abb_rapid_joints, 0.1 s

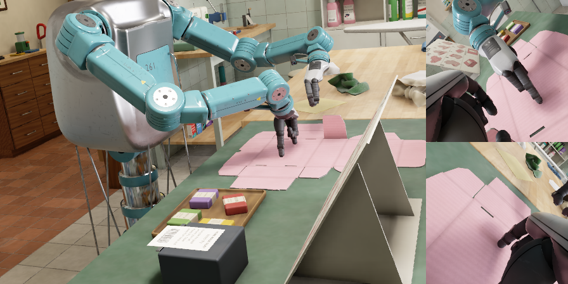R joints 55 12 -56 69 72 -67 -47, 505 1 15, 1 1 -100, 8 100 1, 63, tips 16 -8 124, 15 97 125, 6 44 70. L joints 55 22 -33 67 81 -80 -64, 556 124 90, 4 -18 -98, -10 98 -18, 14, tips 18 -26 107, 17 -67 107, 6 -44 74. Torso joints 350. Base. Camera 933 -1423 501, -40 87 -29, 92 38 -13
T_ROB_R: MoveAbsJ [55.2,12.3,-55.7,69.2,71.6,-66.7,-47.0], vmax, fine, tool0;
T_ROB_R: g_MoveTo 62.9;
T_ROB_R: Set_thumb [16.0,-7.5,123.8];
T_ROB_R: Set_index [15.0,97.0,125.3];
T_ROB_R: Set_middle [6.2,43.7,69.8];
T_ROB_L: MoveAbsJ [55.1,21.6,-33.4,66.6,81.4,-80.3,-64.0], vmax, fine, tool0;
T_ROB_L: g_MoveTo 14.3;
T_ROB_L: Set_thumb [17.6,-26.2,106.9];
T_ROB_L: Set_index [17.5,-67.4,107.4];
T_ROB_L: Set_middle [6.2,-43.6,74.1];
Set_torso [349.6];
Set_base [0.0,0.0,0.0];

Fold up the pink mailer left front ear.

T_ROB_R: MoveAbsJ [54.6,11.9,-56.0,67.3,71.4,-66.0,-48.3], vmax, fine, tool0;
T_ROB_R: g_MoveTo 47.8;
T_ROB_R: Set_thumb [15.0,-1.9,124.9];
T_ROB_R: Set_index [15.1,95.0,126.6];
T_ROB_R: Set_middle [6.1,43.7,69.6];
T_ROB_L: MoveAbsJ [47.3,28.9,-31.1,79.4,83.4,-81.9,-60.3], vmax, fine, tool0;
T_ROB_L: g_MoveTo 14.8;
T_ROB_L: Set_thumb [17.7,-26.3,107.0];
T_ROB_L: Set_index [16.7,-68.0,107.3];
T_ROB_L: Set_middle [6.2,-43.6,74.3];
